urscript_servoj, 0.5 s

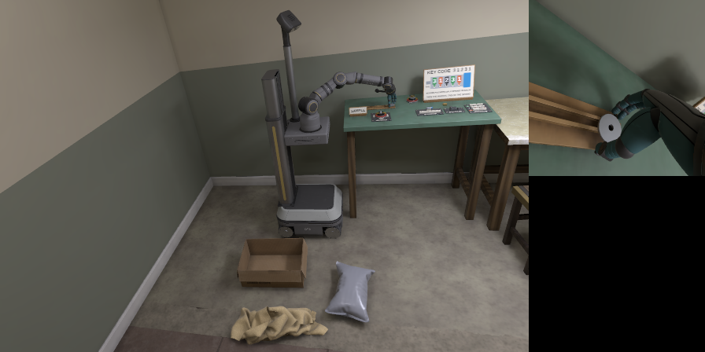R joints 138 -62 137 57 75 57 -71, 598 293 21, 0 0 -100, 48 88 0, 50, tips 13 8 104, 20 71 106, 5 71 105. Torso joints 447. Base. Camera 341 -2062 948, -26 81 -52, 96 21 -16
servoj([2.4126, -1.0792, 2.3907, 0.9863, 1.3115, 0.9938, -1.2468])
rq_move(96)
set_thumb([0.013, 0.008, 0.104])
set_index([0.020, 0.071, 0.106])
set_middle([0.005, 0.071, 0.105])
set_torso([0.447])
set_base([0.000, 0.000, 0.0000])

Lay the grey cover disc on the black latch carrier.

servoj([2.4123, -1.0790, 2.3906, 0.9874, 1.3122, 0.9927, -1.2482])
rq_move(139)
set_thumb([0.013, 0.015, 0.105])
set_index([0.020, 0.064, 0.106])
set_middle([0.005, 0.063, 0.105])
set_base([0.000, 0.000, 0.0001])
